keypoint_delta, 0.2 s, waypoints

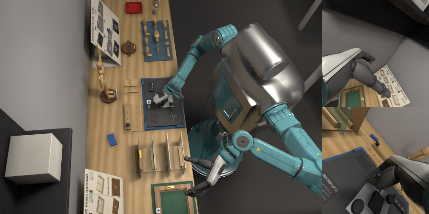R 29 1538 771, 1 100 -1, -95 1 -30, 0, tips 22 41 121, 17 57 124, 7 44 70. L 119 983 222, -87 49 4, -1 -11 99, 96, tips 15 12 123, 21 -106 124, 4 -106 125. Base. Camera 1591, 2 90 44, 100 -3 0

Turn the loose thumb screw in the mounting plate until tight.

R498499507506501506490501502t496486503i498510501m500500500 L500499502501500500501500500 B500500500
